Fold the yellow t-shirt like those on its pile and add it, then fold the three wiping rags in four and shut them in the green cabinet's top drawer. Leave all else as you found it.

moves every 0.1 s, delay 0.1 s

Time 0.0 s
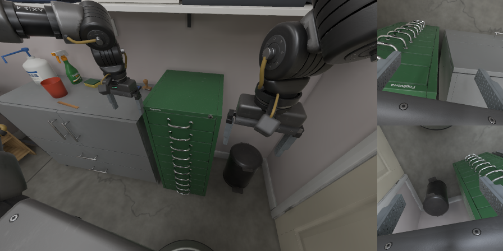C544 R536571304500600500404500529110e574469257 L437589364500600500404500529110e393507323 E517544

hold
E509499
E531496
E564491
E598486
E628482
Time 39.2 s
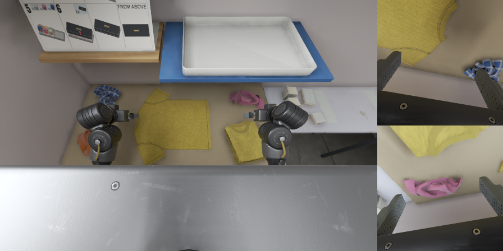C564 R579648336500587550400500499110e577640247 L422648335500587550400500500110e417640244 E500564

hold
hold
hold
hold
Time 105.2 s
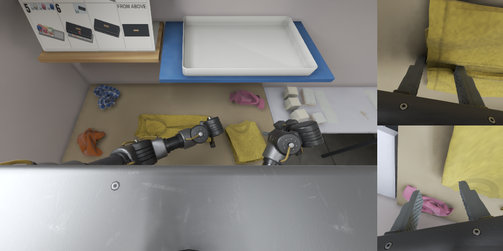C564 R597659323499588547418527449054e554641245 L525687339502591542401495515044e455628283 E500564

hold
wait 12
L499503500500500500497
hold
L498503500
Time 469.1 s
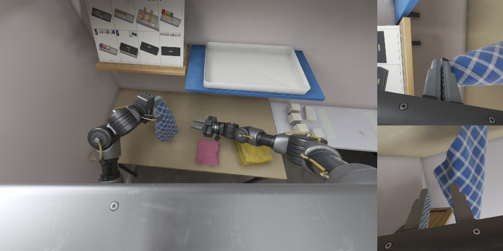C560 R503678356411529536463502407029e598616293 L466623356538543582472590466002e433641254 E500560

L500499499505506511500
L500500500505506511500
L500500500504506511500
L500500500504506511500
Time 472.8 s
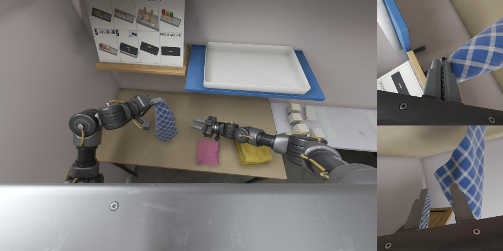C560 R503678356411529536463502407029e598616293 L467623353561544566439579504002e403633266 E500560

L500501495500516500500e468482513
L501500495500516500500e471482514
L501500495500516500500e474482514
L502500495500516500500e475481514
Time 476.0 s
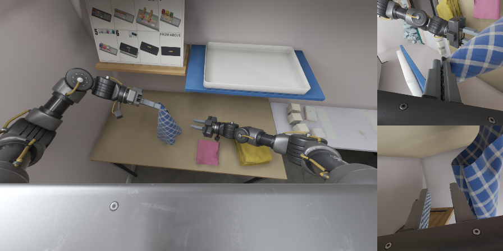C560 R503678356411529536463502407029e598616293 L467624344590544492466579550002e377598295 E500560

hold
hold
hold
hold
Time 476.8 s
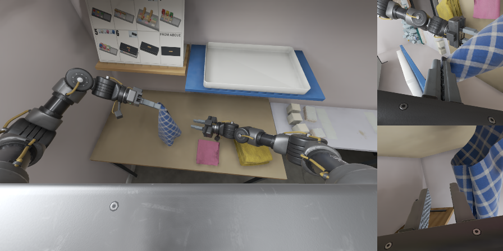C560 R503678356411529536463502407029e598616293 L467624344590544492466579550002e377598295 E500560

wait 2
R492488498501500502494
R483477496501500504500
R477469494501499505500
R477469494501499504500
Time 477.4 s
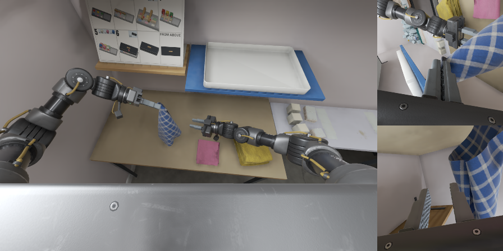C560 R500674355411527537463502407026e598616293 L467624344590544492466579550002e377598295 E500560

R477468494501499504500
R477468494501499505500
R477468494501499505500e498497505 L501499500
R477469494501499505500e497497505
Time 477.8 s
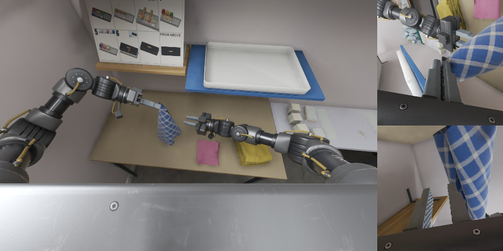C560 R491661353409520536464501407023e598615294 L467624344590544492466579550002e377598295 E500560

R477469494501500505500e496498505
R479471495501500505500
R486479496
hold
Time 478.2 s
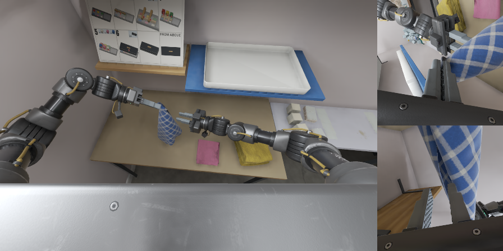C560 R483651351408515536464500407023e597615296 L467624344590544492466579550002e377598295 E500560

hold
hold
hold
hold
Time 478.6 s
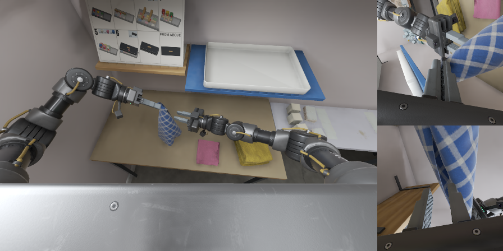C560 R482648351408514536464500407023e597615296 L467624344590544492466579550002e377598295 E500560

hold
hold
hold
R496501502501502501500
R491502504501504502500
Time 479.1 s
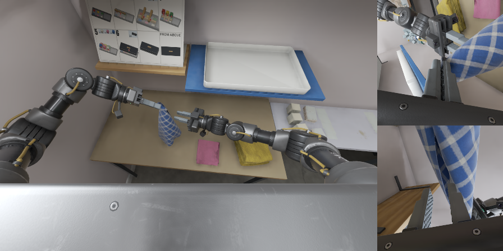C560 R482649351408514536464500407023e597615296 L467624344590544492466579550002e377598295 E500560

R487503505501505502500
R487502506501505502500
R488502506
R489502505
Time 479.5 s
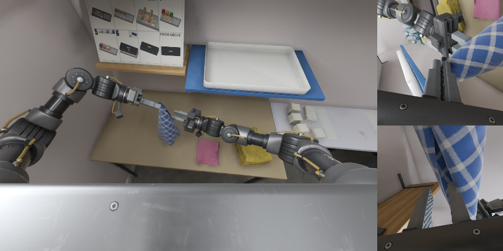C560 R477650353410511541458500409023e591618295 L467624344590544492466579550002e377598295 E500560

R490501505
R489502505
R489502505
R489502504
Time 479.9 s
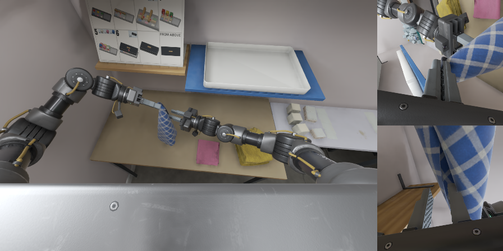C560 R473650355410511542458500409023e587619296 L467624344590544492465579550002e377598295 E500560

R490501505
R490501505
R493501503
hold
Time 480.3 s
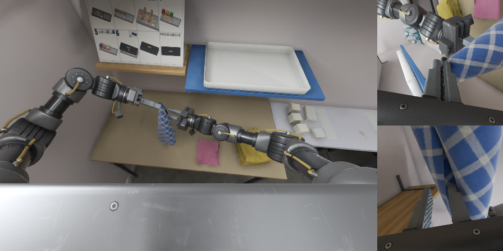C560 R469651356410511542458500409023e583619297 L467624344590544492466579550002e377598295 E500560

hold
hold
hold
hold
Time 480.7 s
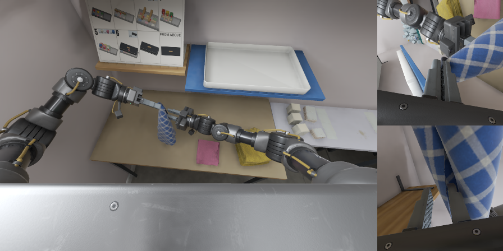C560 R469651357410511542458500409023e582620297 L467624344590544492466579550002e377598295 E500560

hold
hold
hold
hold
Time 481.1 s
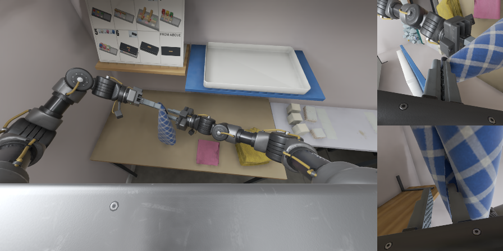C560 R469651356410511542458500409023e582620297 L467624344590544492466579550002e377598295 E500560

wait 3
R500500501500500500497
hold
R499499502
R499499502500500500497
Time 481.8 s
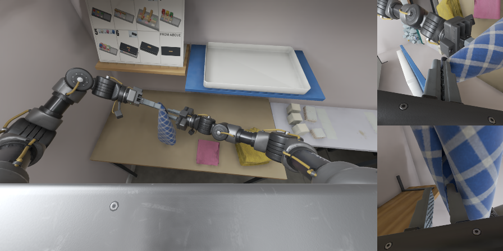C560 R469651357410511542458500409020e582619297 L467624344590544492466579550002e377598295 E500560

R499499503
R499500502500500500497
R499500502
R499500502500500500497
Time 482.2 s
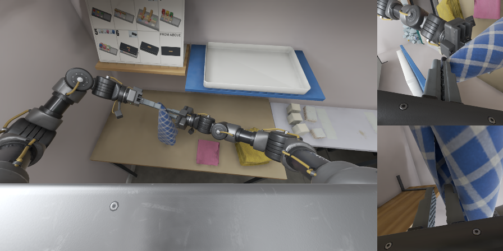C560 R468651358410511542458500409014e581619297 L467624344590544492466579550002e377598295 E500560

hold
R499500502500500500497
hold
R500500501500500500497
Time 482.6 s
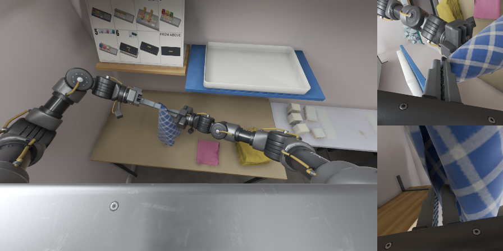C560 R468651359410511542458500409007e581619298 L467624344590544492466579550002e377598295 E500560

hold
hold
hold
hold
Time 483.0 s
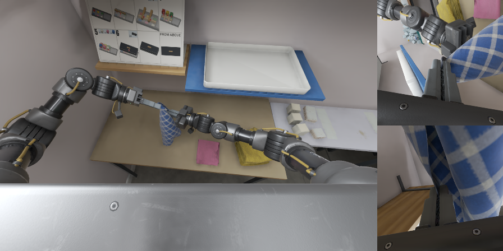C560 R468651359410511542458500409002e580619298 L467624344590544492466579550002e377598295 E500560

hold
hold
hold
hold
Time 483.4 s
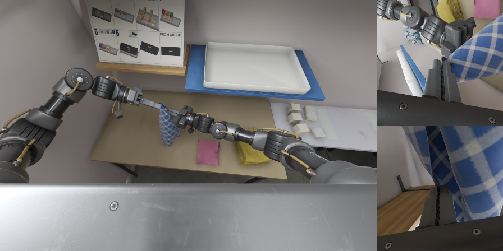C560 R468651359410511542458500409002e580619298 L467624344590544492466579550002e377598295 E500560

hold
hold
hold
hold
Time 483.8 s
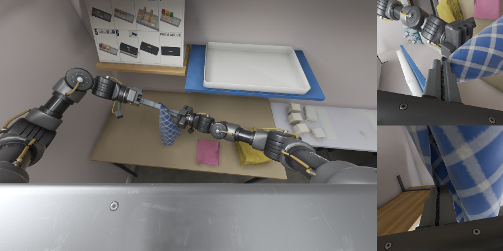C560 R468651359410511542458500409002e580619298 L467624344590544492466579550002e377598295 E500560

hold
hold
hold
hold
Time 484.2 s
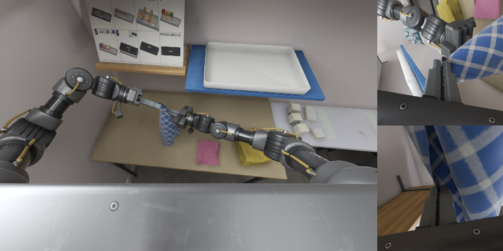C560 R468651359410511542458500409002e580619298 L467624344590544492466579550002e377598295 E500560

hold
hold
hold
hold
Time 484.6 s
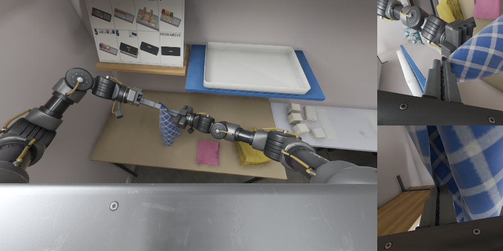C560 R468651359410511542458500409002e580619298 L467624344590544492466579550002e377598295 E500560

hold
hold
hold
hold
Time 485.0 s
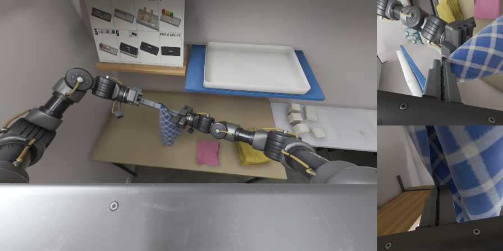C560 R468651359410511542458500409002e580619298 L467624344590544492466579550002e377598295 E500560

hold
hold
hold
hold
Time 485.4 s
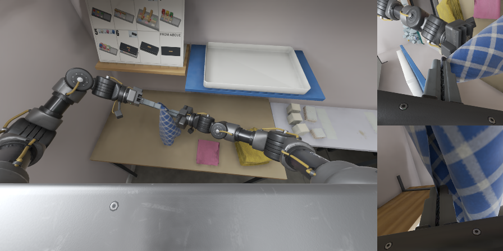C560 R468651359410511542458500409002e580619298 L467624344590544492466579550002e377598295 E500560

hold
R501503500
R502507501
R503510501
R503510502
R504511502
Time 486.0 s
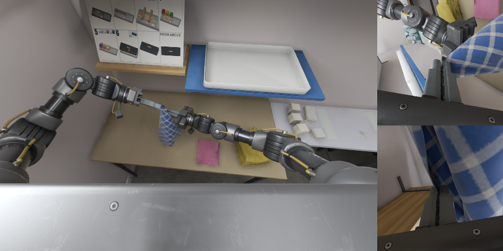C560 R469653359410510541458500409002e580620297 L467624344589544492465579550002e377598295 E500560

R504512502 L500498499500500500500
R504514502
R504514502
R505515502 L499496500
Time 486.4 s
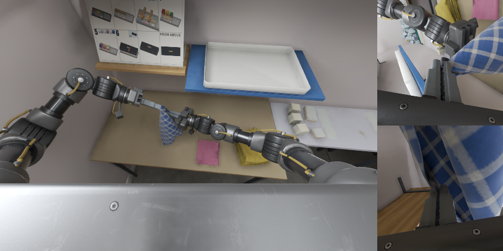C560 R469655359409509541459500409002e579620297 L467625344589545493464579550003e377598295 E500560

R506516502
R506517503
R507517503
R506514502
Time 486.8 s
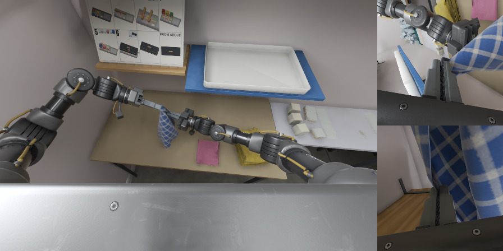C560 R470659360409509541459500409002e577621296 L467625344589545492464579549003e377598295 E500560

hold
hold
hold
hold
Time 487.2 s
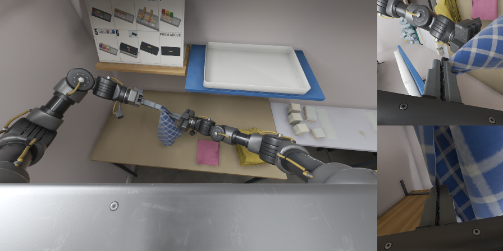C560 R471660360409509541459500409002e577622296 L467625344589545492464579549003e377598295 E500560

hold
hold
hold
hold
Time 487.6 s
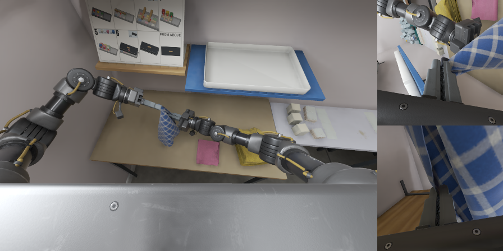C560 R471660360409509541459500409002e577622296 L467625344589545492464579549003e377598295 E500560

hold
hold
hold
hold
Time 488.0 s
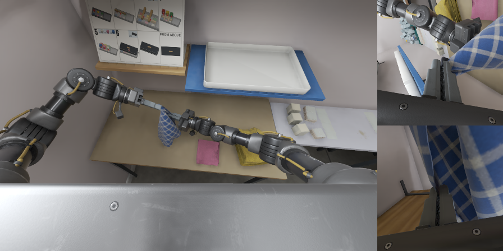C560 R471660360409509541459500409002e577622296 L467625344589545492464579549003e377598295 E500560

hold
hold
hold
hold
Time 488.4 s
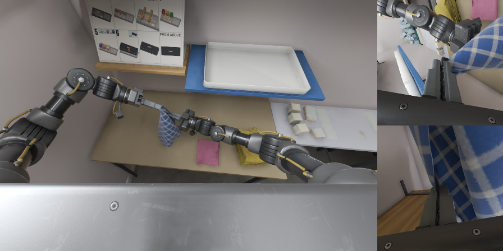C560 R471660360409509541459500409002e577622296 L467625344589545492464579549003e377598295 E500560

hold
hold
hold
hold
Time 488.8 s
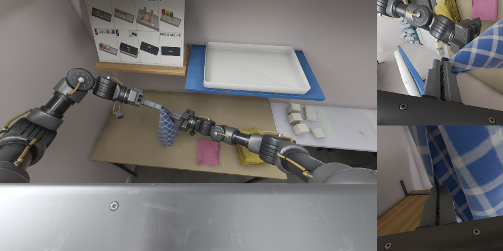C560 R471660360409509541459500409002e577622296 L467625344589545492464579549003e377598295 E500560

hold
hold
hold
hold
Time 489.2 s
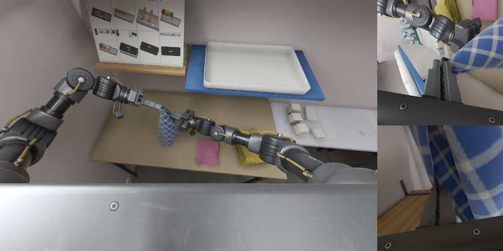C560 R471660360409509541459500409002e577622296 L467625344589545492464579549003e377598295 E500560

hold
hold
hold
hold
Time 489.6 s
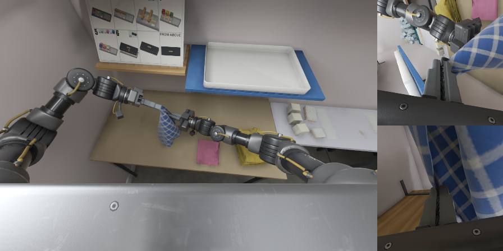C560 R471660360409509541459500409002e577622296 L467625344589545492464579549003e377598295 E500560

hold
hold
hold
hold
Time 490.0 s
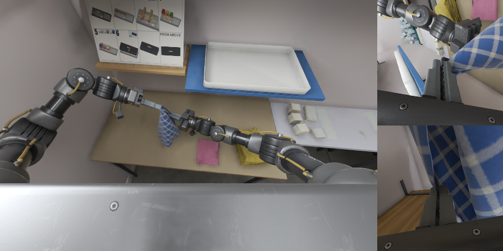C560 R471660360409509541459500409002e577622296 L467625344589545492464579549003e377598295 E500560

hold
hold
hold
hold
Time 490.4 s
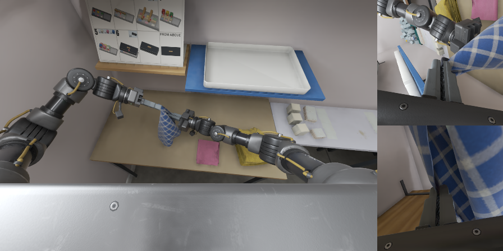C560 R471660360409509541459500409002e577622296 L467625344589545492464579549003e377598295 E500560

hold
hold
hold
R502502500
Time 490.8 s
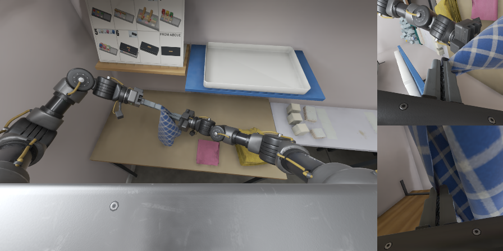C560 R471660360409509541459500409002e577622296 L467625344589545492464579549003e377598295 E500560

R501499499
R500495498
R500494497
R500496498
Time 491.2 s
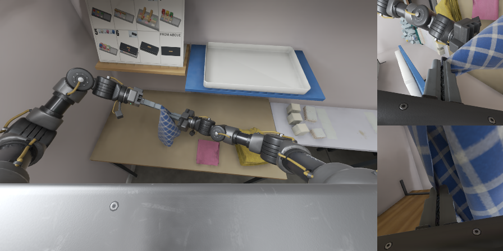C560 R470659359409510541459500409002e578621296 L467624344589545492465579550002e377598295 E500560

hold
hold
hold
R500500500
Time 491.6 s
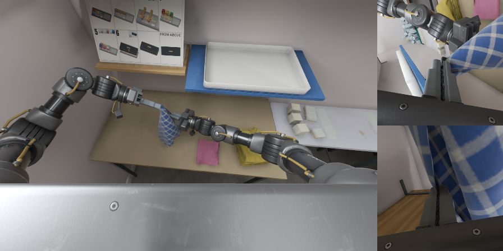C560 R470658359410510542458500409002e579621296 L467624344589544492465579550002e377598295 E500560

R500500500500500500505
hold
hold
hold
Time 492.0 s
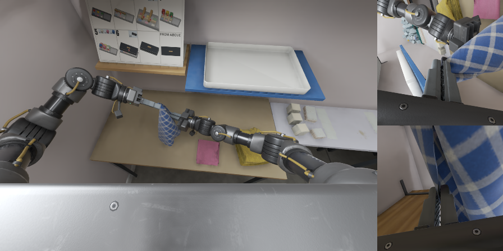C560 R470658359410510542458500409004e579621296 L467624344589544492465579550002e377598295 E500560

hold
hold
hold
hold
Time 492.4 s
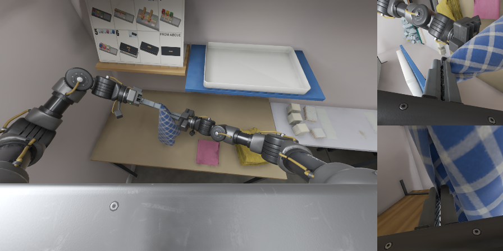C560 R470658359410510542458500409004e579621296 L467624344589544492465579550002e377598295 E500560

R500499500
hold
hold
hold
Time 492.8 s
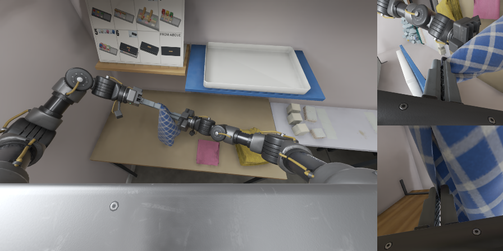C560 R470658359410510542458500409004e579621296 L467624344589544492465579550002e377598295 E500560

hold
hold
hold
hold
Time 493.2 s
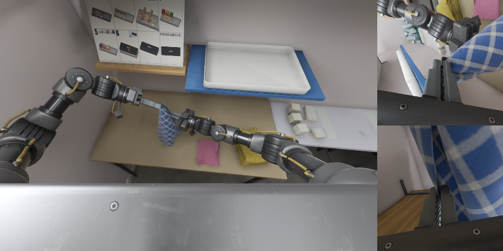C560 R470658359410510542458500409004e579621296 L467624344589544492465579550002e377598295 E500560

hold
hold
hold
hold
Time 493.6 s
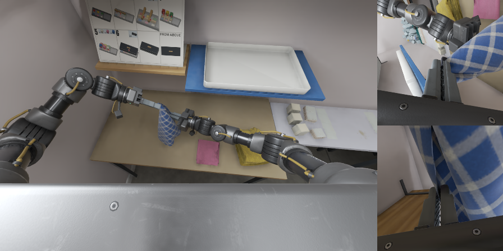C560 R470658359410510542458500409004e579621296 L467624344589544492465579550002e377598295 E500560

hold
hold
hold
hold
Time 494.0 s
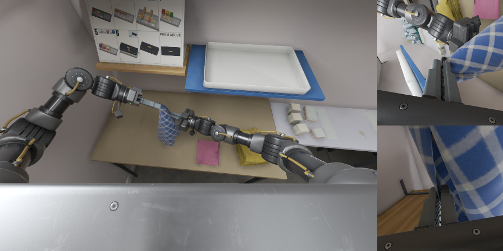C560 R470658359410510542458500409004e579621296 L467624344589544492465579550002e377598295 E500560

hold
R501504499
R501509499e496501500
R501514499e493502499
R500514500e492502498
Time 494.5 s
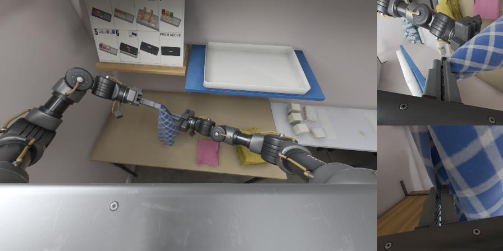C560 R470661359410510541458500409004e577622296 L467624344589544492465579550002e377598295 E500560

R501514500e492504497
R500513499e492504497
R501514499
R501514499
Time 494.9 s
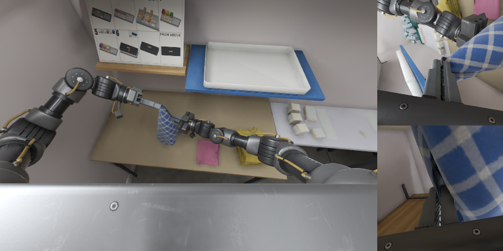C560 R470665359410510541458500409004e575623295 L467624344589544492465579550002e377598295 E500560

R501514499
R500513499
R500509499
hold
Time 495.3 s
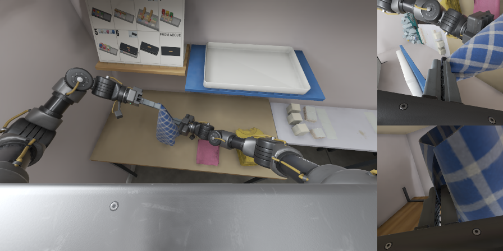C560 R471670358410510541458500409004e572624293 L467624344589544492465579550002e377598295 E500560

hold
hold
hold
hold
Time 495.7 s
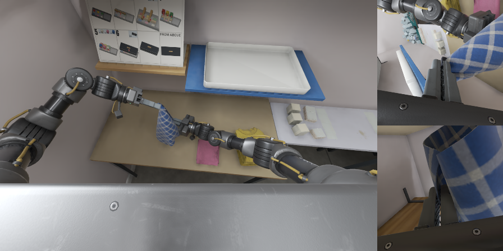C560 R471671358410510542458500409004e571624293 L467624344589544492465579550002e377598295 E500560

hold
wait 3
R501505500
R502510499
R502514498
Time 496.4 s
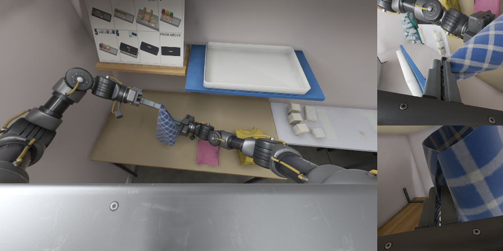C560 R471671358410510542458500409004e571624293 L467624344589544492465579550002e377598295 E500560

R502514498
R502514498
R503514499
R503513499
